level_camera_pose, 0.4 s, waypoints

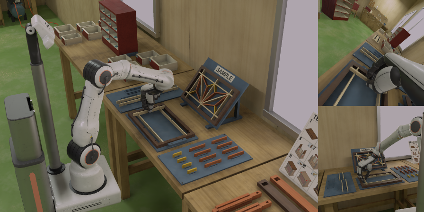R -80 1199 1979, -3 100 8, -46 -9 88, 0, tips 22 57 176, 34 78 177, 10 78 178, -15 61 79, -31 59 72. Base. Camera 1233, -1 51 86, 100 2 0
R480800745497600508454491588000t500500500i500500500m500500500r500500500l500500500 B500500500

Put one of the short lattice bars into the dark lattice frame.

Rt504529488i497487495m499486493l501500500
